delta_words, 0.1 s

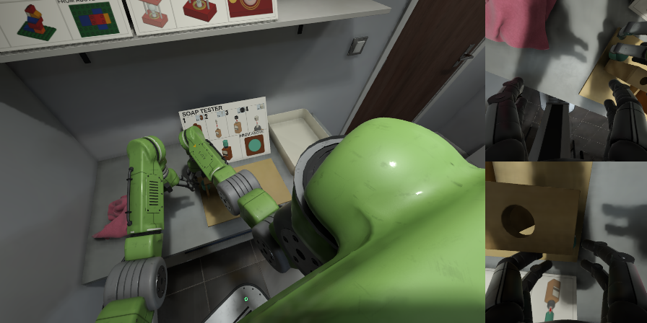R -181 773 513, 0 100 0, -91 0 -42, 48, tips 18 -32 147, 18 32 147, -18 32 147, -18 -32 147. L -255 657 350, 0 100 0, 75 0 66, 126, tips 18 74 147, 18 -74 147, -18 -74 147, -18 74 147. Base. Camera 1644, 0 79 62, 100 0 0

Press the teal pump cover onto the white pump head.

R down 18 tipaway 0 close 8t500506500i500494500m500494500r500506500 L right 0 B500500500
